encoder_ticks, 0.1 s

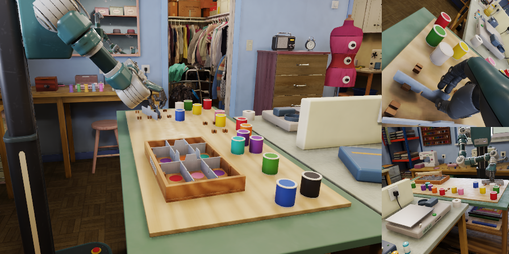R joints 40 0 -76 93 -6 -99 83, 472 161 57, 12 -2 -99, 98 -16 12, 15, tips 15 32 125, 24 62 125, 6 62 125, -10 40 66, -22 39 60. Torso joints 828. Base. Camera 44 -1166 369, 40 87 -29, 91 -41 1
2502,2044,1180,3105,1984,925,2988,15,15,32,125,24,62,125,6,62,125,-10,40,66,-22,39,60,828,0,0,2048

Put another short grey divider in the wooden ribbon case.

2501,2044,1180,3105,1984,925,2989,7,15,39,125,24,57,125,6,57,125,-10,40,66,-21,39,59,828,0,0,2048
